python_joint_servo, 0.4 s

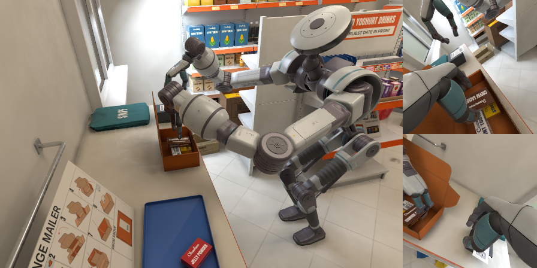R joints 97 45 -29 110 55 -103 40, 771 -268 1015, 0 8 -100, 100 0 0, 30, tips 22 33 153, 30 83 155, 6 83 155. L joints 114 24 -63 80 95 -83 -38, 813 -25 913, 0 6 -100, 1 100 6, 66, tips 21 -14 153, 30 -101 155, 6 -101 155. Torso joints 279. Base. Camera 915 1000 1509, -18 -84 -52, -97 23 -3
right.servo_j([1.689, 0.791, -0.508, 1.928, 0.967, -1.789, 0.692])
right.gripper.move(0.030)
right.move_thumb(0.022, 0.033, 0.153)
right.move_index(0.030, 0.083, 0.155)
right.move_middle(0.006, 0.083, 0.155)
left.servo_j([1.990, 0.426, -1.101, 1.400, 1.666, -1.443, -0.659])
left.gripper.move(0.066)
left.move_thumb(0.021, -0.014, 0.153)
left.move_index(0.030, -0.101, 0.155)
left.move_middle(0.006, -0.101, 0.155)
torso.move(0.279)
base.move(0.000, 0.000, 0.000)

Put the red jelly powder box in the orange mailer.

right.servo_j([1.687, 0.792, -0.507, 1.929, 0.968, -1.788, 0.692])
right.gripper.move(0.031)
right.move_index(0.030, 0.084, 0.155)
right.move_middle(0.006, 0.084, 0.155)
left.servo_j([1.959, 0.621, -1.050, 1.508, 1.687, -1.424, -0.616])
left.gripper.move(0.084)
left.move_thumb(0.021, -0.005, 0.153)
left.move_index(0.030, -0.110, 0.155)
left.move_middle(0.006, -0.110, 0.155)
base.move(0.000, 0.000, 0.001)
